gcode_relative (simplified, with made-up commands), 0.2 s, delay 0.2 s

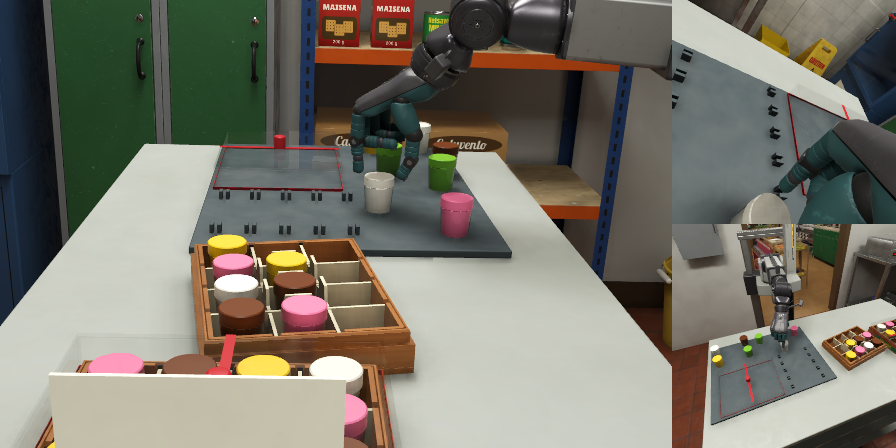R 735 -30 951, -1 0 -100, 94 -33 0, 26, tips 15 16 122, 15 78 123, 6 36 87, -9 31 79, -18 32 70. Base. Camera 669 1034 1240, 11 -94 -33, -99 -12 3

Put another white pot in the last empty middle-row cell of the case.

G91 G1 X0.6 Y0.0 Z-1.3 A0.0 B0.0 C0.0 S3.3
M100 (thumb) 0.4 -3.2 -0.3
M100 (index) 1.2 -4.7 -0.4
